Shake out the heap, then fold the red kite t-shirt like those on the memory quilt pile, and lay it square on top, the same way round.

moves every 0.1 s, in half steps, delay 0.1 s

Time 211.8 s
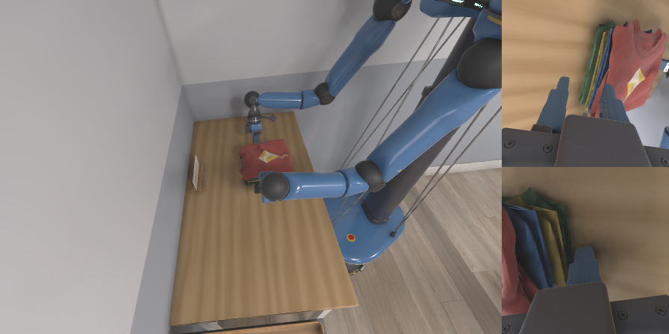C549 R494701448504588453485547587000e571649480 L500673374489581558491441580040e581646362

hold
hold
hold
R501500494
R502502486
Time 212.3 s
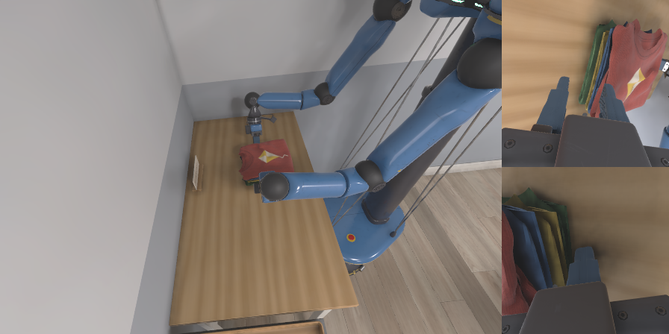C549 R494701448504588453485547587000e571649480 L500673374489581558491441580040e581646362

R503502482502500500500
R503500484
R502500486
R504500487
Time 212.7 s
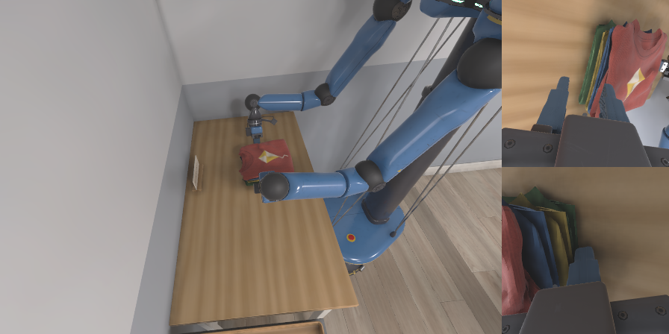C549 R494701445504588453485547587000e571649479 L500673374489581558491441580040e581646362

R504502487
R505502485
R505502485
R505504485
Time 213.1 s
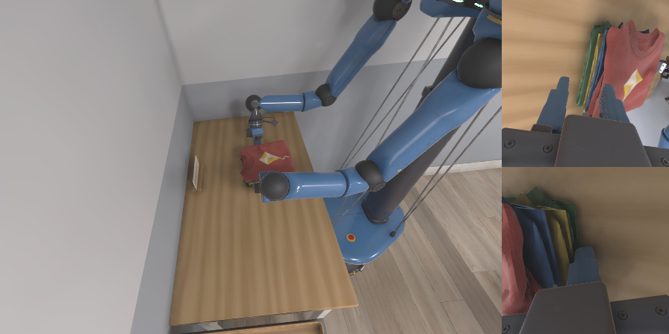C549 R495701442504588453485547587000e572649478 L500673374489581558491441580040e581646362

R504504487
R504504487
R505504485
R505504485
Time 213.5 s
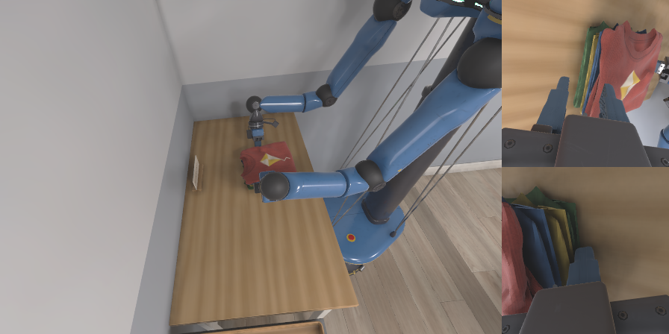C549 R495701440504588453485547587000e572649477 L500673374489581558491441580040e581646362

R504506487
R504506489
R504504489
R506504489
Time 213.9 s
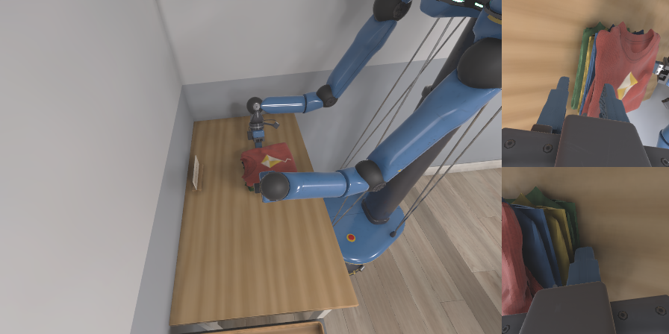C549 R496701437504588453485547587000e573649476 L500673374489581558491441580040e581646362

R504504490
hold
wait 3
R502502500
R502500500
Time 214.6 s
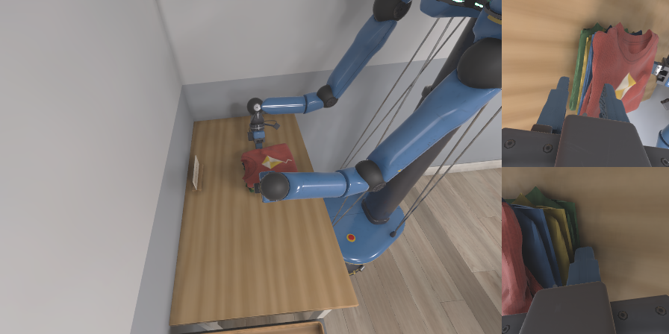C549 R497701436504588453485547587000e573649476 L500673374489581558491441580040e581646362

R501494504
R501488506 L500498498500500502505
R498480514500500502500 L502496498497500508500
R498474520499500506500 L507494497492500513510
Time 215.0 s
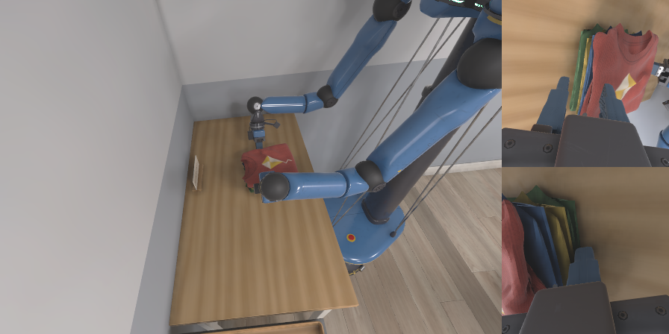C549 R497699437504588453485547587000e573650476 L500673374488581558492441581040e581646362

R501466529499500506500 L511490494491500515500
R502460533499500506500 L516484493491500515507
R502456533499500506500 L520482491491500515500
R505456531499500506516 L522484492493500517506
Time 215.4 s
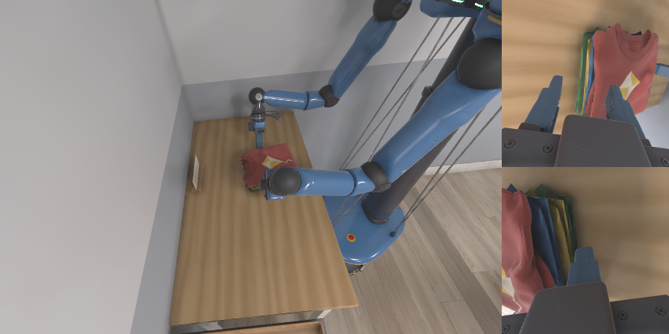C549 R497692444500588453483547587000e576651478 L503670372479583552498446584055e586649363

R505458529500500512500 L522484492491500517500
R507460528502502521531 L522484492491498517507
R512460526504504523500 L524484492491498517500
R518460525502504523526 L526486490489498516506
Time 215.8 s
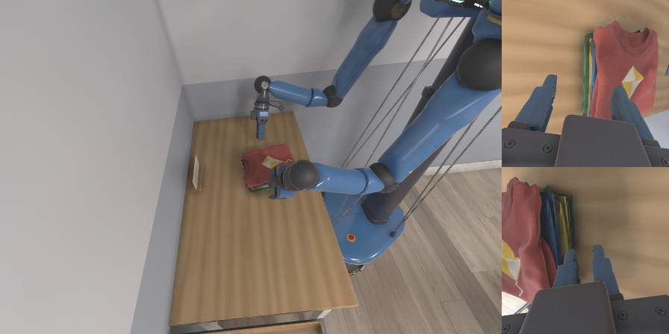C549 R498682450489588454479544587028e580653480 L508667370468583546503452588068e594653365

R522458524502504523500 L528484491489498514500
R526458525502506523518 L530484491489498514507
R530458526502506523500 L530484491491498517500
R534458524504504523518 L532484489491496517506
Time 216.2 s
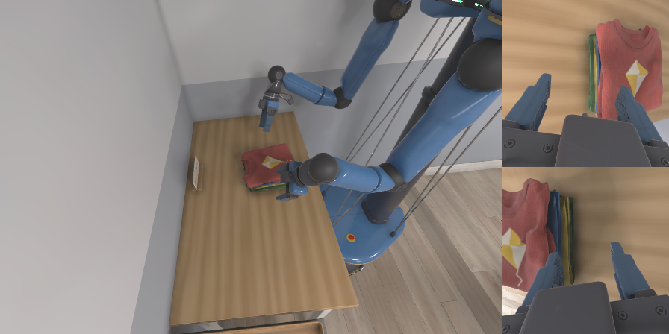C549 R503673456472585456475538589063e591656482 L514663368457582539507460592081e603656367

R539456523504504523500 L536484490489496516500
R541454521502504523517 L538482490489498516507
R545454522502504523500 L541482489491498517500
R545458520502504521500 L538484490491498515500
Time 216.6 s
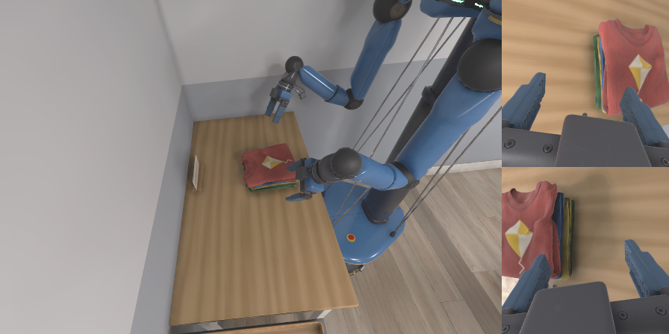C549 R512663461456580459472531591094e604658482 L522659366446578531510469594094e614658371

R529474511502502513500 L525490496494498509500
R508492503
hold
L496502499
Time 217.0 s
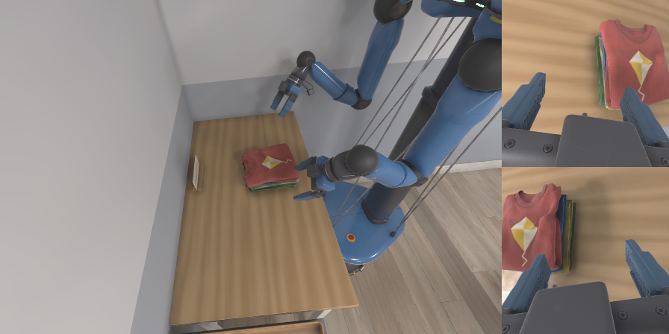C549 R517658463449576461471528592094e613659482 L527658365441576528510473596094e622659373

hold
hold
R504498501
L502500498
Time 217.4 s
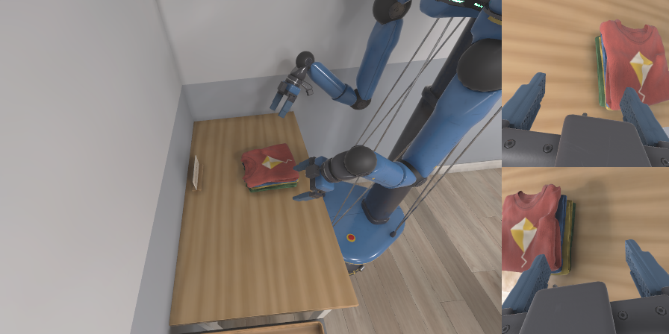C549 R517658463449576460471528591094e612659482 L526658365441576528510472596094e621659373

hold
hold
hold
hold
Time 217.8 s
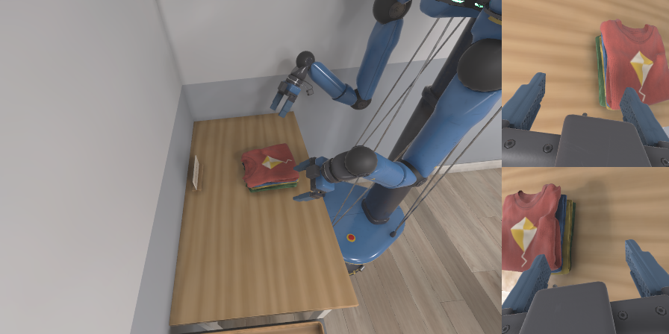C549 R517658463449576460471528591094e613659482 L526658365441576528510472596094e622659373

R502500500
hold
hold
hold
hold
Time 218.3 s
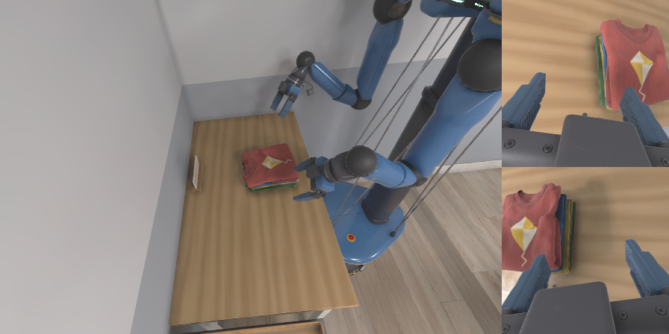C549 R517659463449576460471528591094e613659482 L526658365441576528510472596094e622659373

hold
hold
hold
hold
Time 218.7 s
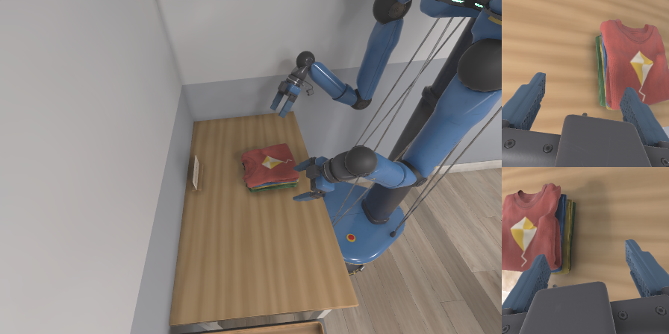C549 R517659463449576460471528591094e613659482 L526658365441576528510472596094e622659373

hold
hold
hold
hold
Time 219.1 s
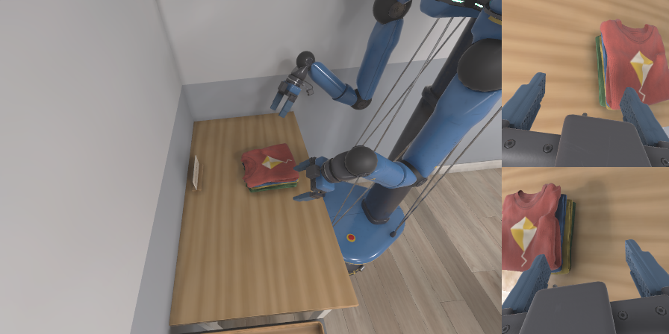C549 R517659463449576460471528591094e613659482 L526658365441576528510472596094e622659373

done
